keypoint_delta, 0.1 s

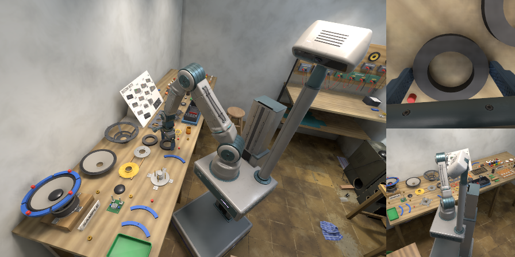R -86 830 880, 0 100 0, -59 0 80, 110. Base. Camera 848, 6 62 79, 99 -10 0

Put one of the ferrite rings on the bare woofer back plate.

R500504500500501500500501500 B500500500
